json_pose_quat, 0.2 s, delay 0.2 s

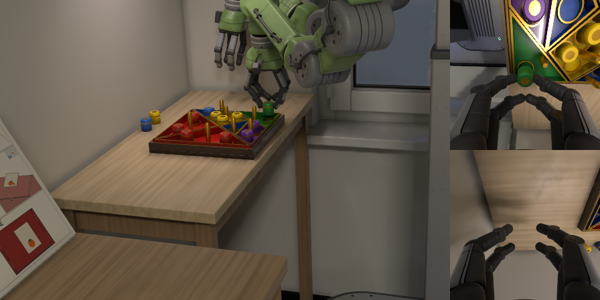R 523 -334 854, 18 0 -98, 0 100 0, 38, tips 18 -27 147, 18 27 147, -18 26 146, -18 -27 146. L 350 -149 807, 0 -17 -99, 100 1 0, 22, tips 18 19 146, 18 -19 146, -18 -7 142, -18 8 142. Base. Camera -202 1566 1340, 35 -87 -34, -94 -35 -6
{"right": {"position": [0.523, -0.334, 0.854], "rotation": [0.089, 0.000, 0.996, 0.001], "gripper": 0.038, "thumb": [0.018, -0.027, 0.147], "index": [0.018, 0.027, 0.147], "middle": [-0.018, 0.026, 0.146], "ring": [-0.018, -0.027, 0.146]}, "left": {"position": [0.350, -0.149, 0.807], "rotation": [0.060, 0.702, 0.707, -0.062], "gripper": 0.022, "thumb": [0.018, 0.019, 0.146], "index": [0.018, -0.019, 0.146], "middle": [-0.018, -0.007, 0.142], "ring": [-0.018, 0.008, 0.142]}, "base": [0.000, 0.000, 0.000]}

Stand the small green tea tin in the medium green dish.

{"right": {"thumb": [0.018, -0.028, 0.147]}, "left": {"position": [0.351, -0.149, 0.793], "rotation": [0.061, 0.702, 0.706, -0.062], "gripper": 0.007, "thumb": [0.018, 0.009, 0.143], "index": [0.018, -0.005, 0.141], "middle": [-0.018, -0.006, 0.141], "ring": [-0.018, 0.008, 0.141]}}
